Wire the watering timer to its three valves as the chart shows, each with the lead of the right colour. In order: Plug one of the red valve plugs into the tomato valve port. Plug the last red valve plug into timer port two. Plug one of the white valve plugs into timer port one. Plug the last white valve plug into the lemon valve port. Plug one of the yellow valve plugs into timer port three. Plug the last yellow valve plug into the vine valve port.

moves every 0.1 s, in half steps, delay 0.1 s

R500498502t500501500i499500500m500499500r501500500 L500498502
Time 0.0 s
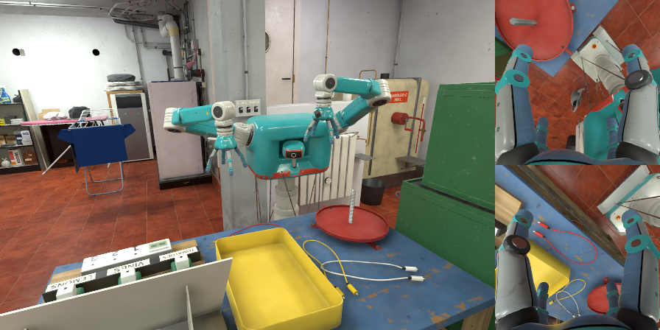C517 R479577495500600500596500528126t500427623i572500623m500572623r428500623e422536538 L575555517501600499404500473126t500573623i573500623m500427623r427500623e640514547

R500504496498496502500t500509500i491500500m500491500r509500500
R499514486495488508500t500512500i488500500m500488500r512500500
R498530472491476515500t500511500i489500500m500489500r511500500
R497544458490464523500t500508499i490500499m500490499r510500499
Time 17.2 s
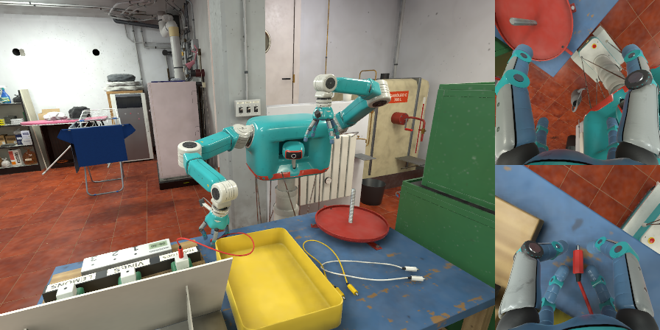C517 R465634463473594522596524514033t500477623i523500623m500523623r476500623e440567510 L575555517501600499404500473126t500573623i573500623m500427623r427500623e640515547

Rt500505500i496500500m500494500r505500500
Rt500505500i496500500m500494500r506500500
Rt500505500i496500500m500494500r506500500
Rt500505500i496500500m500494499r506500499
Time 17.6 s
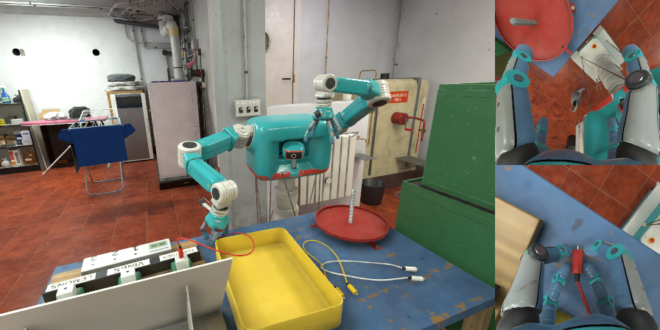C517 R465634463473594522596524514020t500484623i518500623m500517624r482500624e440567510 L575555517501600499404500473126t500573623i573500623m500427623r427500623e640515547

Rt500505500i496500500m500499499r500500499
Rt500505500i496500500m500500499
Rt500505500i495500500r500500499
Rt500505500i495500500
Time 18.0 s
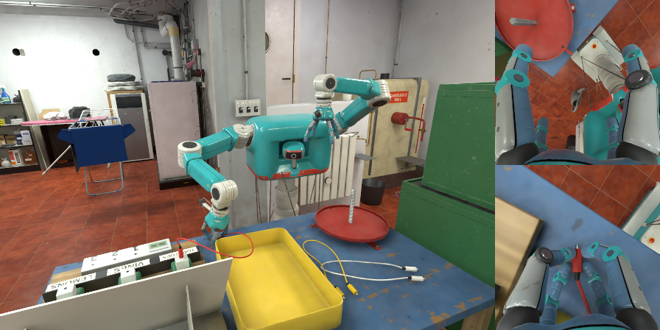C517 R465634463473594522596524514014t500490623i514500623m500517624r482500623e440567510 L575555517501600499404500473126t500573623i573500623m500427623r427500623e640515547

Rt500505500i495500500
Rt500505500i495500500
Rt500499500i495500500
Ri494500500
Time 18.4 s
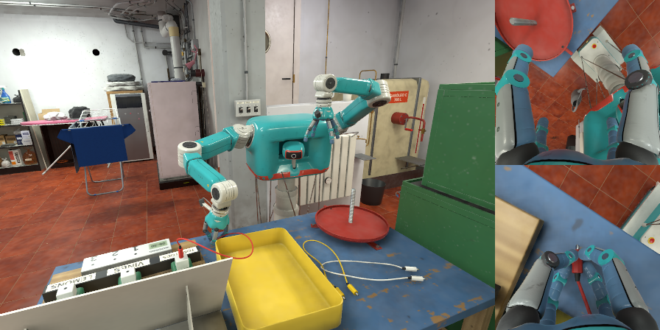C517 R465634463473594522596524514011t500493624i509500624m500518624r482500623e440567510 L575555517501600499404500473126t500573623i573500623m500427623r427500623e640515547

Rt500499499i494500499
Rt500509496i489500493m500488495r511500495
Rt500522486i473500477m500471481r528500482
Rt500528478i465500465m500463470r537500471
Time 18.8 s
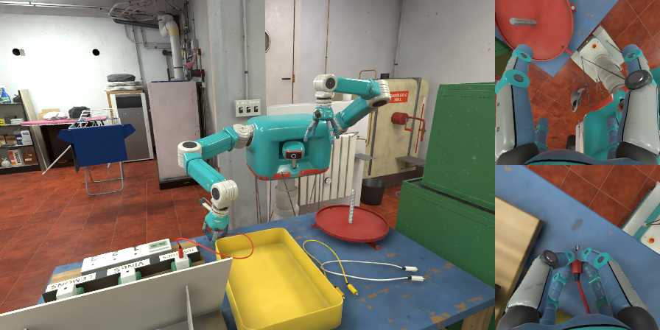C517 R465634463473594522596524514007t500494623i506500623m500515623r484500622e440567510 L575555517501600499404500473126t500573623i573500623m500427623r427500623e640515547

Rt500526479i466500467m500465472
Rt500528476i464500463m500463468r537500468
Rt500528474i463500460m500462465r538500465
Rt500528475
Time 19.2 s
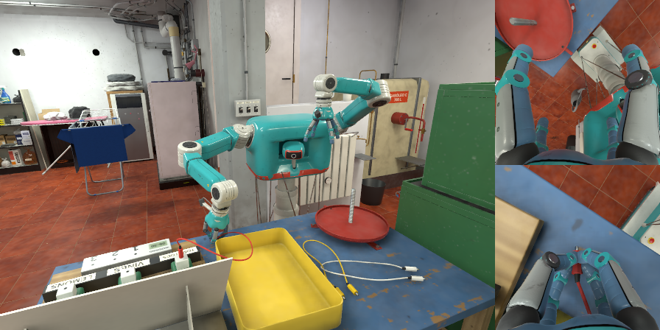C517 R465634463473594522596524514004t500496622i505500622m500513622r485500622e440567510 L575555517501600499404500473126t500573623i573500623m500427623r427500623e640515547

Rt500530471i462500454m500461460r541500460
hold
hold
Rm500461461
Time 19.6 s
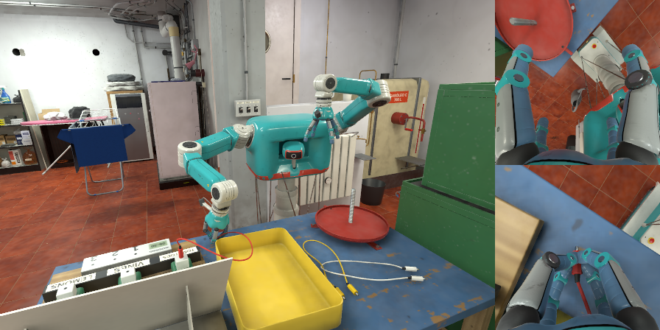C517 R465634463473594522596524514004t500496621i505500622m500513622r485500622e440567510 L575555517501600499404500473126t500573623i573500623m500427623r427500623e640515547

hold
hold
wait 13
R500484500
R498464500
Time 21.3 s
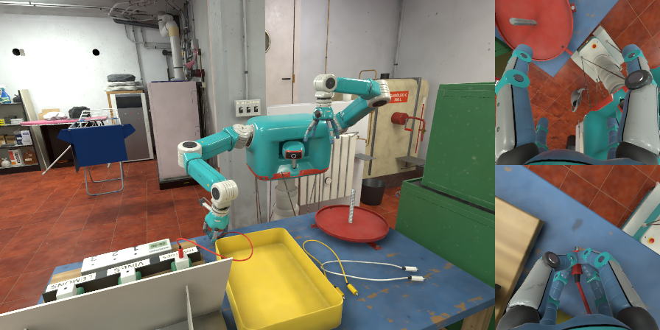C517 R465634463473594522596524514004t500496621i505500622m500513622r485500622e440567510 L575555517501600499404500473126t500573623i573500623m500427623r427500623e640515547

R496438500498500500500i462500455
R490418499496502500500
R479400493490508499500
R467394486484512499500t500528475i463500459m499462465r539499464
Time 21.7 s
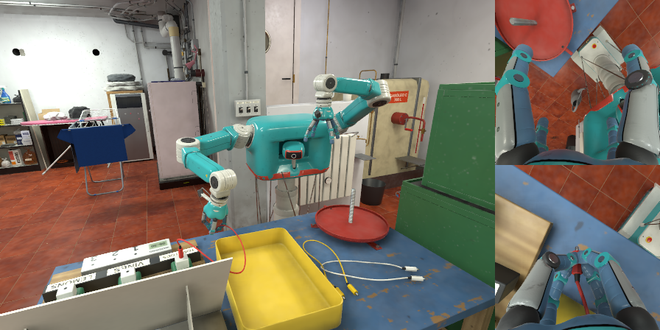C517 R463617462474595519596524511003t500496621i505500622m500513622r485500622e437559513 L575555517501600499404500473126t500573623i573500623m500427623r427500623e640515547

R448402478476518500500t500524481i468500469m499468474r534499473
R430418471468524498500t500522483i469500472m499469477r532499476
R415440464462528495500m499469477r532499476e463464545
R407462459457532493500t500523482m499469476r532499475e463470549
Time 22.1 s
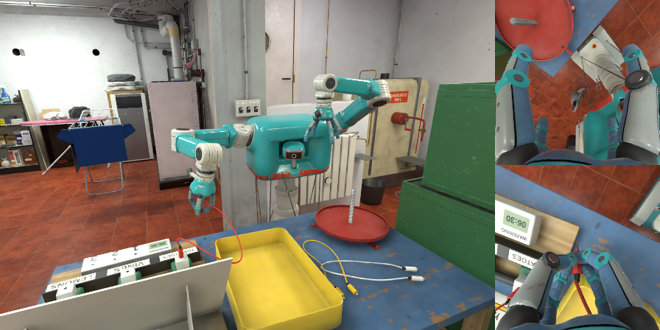C517 R449599455478598500597522488004t500496622i505500622m500514622r485500622e430550521 L575555517501600499404500473126t500573623i573500623m500427623r427500623e640515547

R403482457455534489500m499469476r532499475
R402500455455534487500t500524480i468500469m499467473r534499473
R402512455455534485500t500527477i465500463m499464468r537499468
R402520455455532483500t500529473i463500457m499461463r540499462
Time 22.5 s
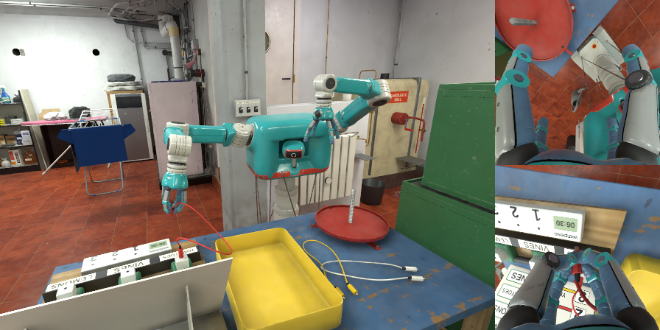C517 R430598445483596476592507462004t500496622i505500622m500514622r485500622e423548530 L575555517501600499404500473126t500573623i573500623m500427623r427500623e640514546

R405528457456532479500t500530471i462500454m500460459r540500460
R407536457458530477500i462500455
R413542458462526477500
R421542462464524479500t500530472m500461460
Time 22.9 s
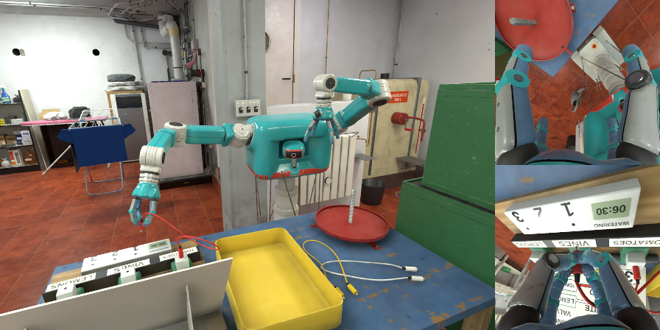C517 R410605434490586451579477444003t500496621i505500622m500513622r485500622e421552533 L575555517500600499404500473126t500573623i573500623m500427623r427500623e640514546

R436538471471520482500
R452534479479514486500
R467526484485510489500t500528474i463500459m500462463r539500464
R477522490489506493500t500524481i468500469m500467473r534500473
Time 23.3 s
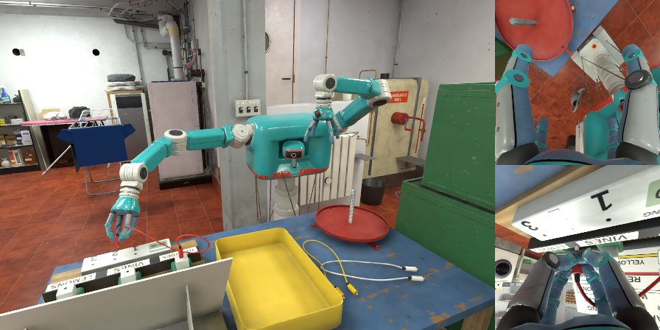C517 R396614427493576435566455440003t500496621i505500622m500513622r485500622e422561530 L575555517501600499404500473126t500573623i573500623m500427623r427500623e640514547

R488512497t500522483i469500472m500469476r532500476
hold
Rt500523482m500469475
hold
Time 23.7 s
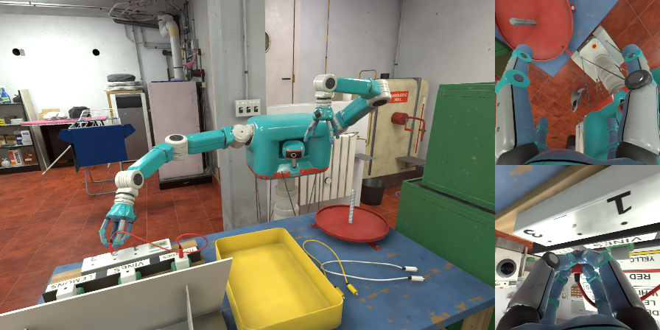C517 R395616426493575434565453440004t500496622i505500622m500513622r485500622e422563529 L575555517501600499404500473126t500573623i573500623m500427623r427500623e640514547

hold
hold
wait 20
R502498498510500495500
R502502498518502495500
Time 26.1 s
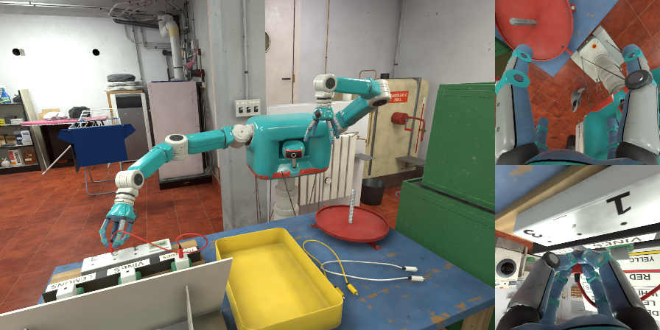C517 R394616426494577436564454439004t500496622i505500622m500513622r485500622e423564528 L575555517501600499404500473126t500573623i573500623m500427623r427500623e640514547

R506506496522500494500
R504508498520500495500
R504504500512500495500
hold
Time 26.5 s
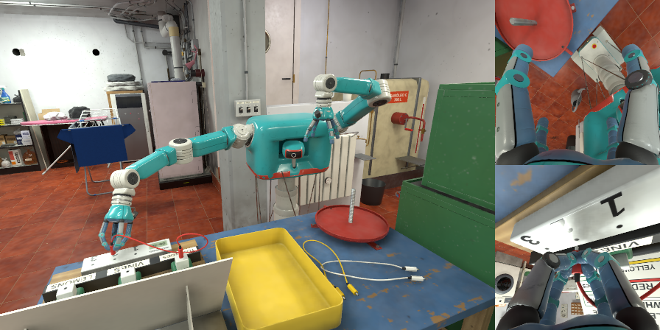C517 R396618426497584446563460433004t500496622i505500622m500513622r485500622e431566518 L575555517501600499404500473126t500573623i573500623m500427623r427500623e640514547

hold
hold
hold
R500498502
